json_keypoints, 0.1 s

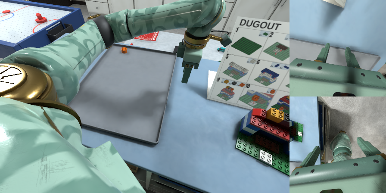R 339 -323 296, 0 0 -100, -63 -78 0, 110. L 544 242 113, 1 -1 -100, -83 -55 -1, 45. Base. Head 50 51. Camera 191 58 443, 41 48 -78, 76 -65 0
{"right": {"points": [339.2, -323.0, 415.8, 380.1, -272.2, 295.9, 298.2, -373.2, 295.7]}, "left": {"points": [542.1, 243.4, 232.6, 516.4, 224.0, 112.5, 571.0, 260.1, 112.8]}, "base": [0.0, 0.0, 0.000], "head": [0.866, 0.893]}

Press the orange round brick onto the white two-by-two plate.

{"right": {"points": [339.3, -322.9, 415.8, 380.3, -272.3, 295.9, 298.4, -373.3, 295.8]}, "left": {"points": [534.5, 309.2, 219.0, 509.4, 288.7, 99.0, 561.3, 328.5, 99.1]}, "base": [0.0, 0.1, 0.000]}
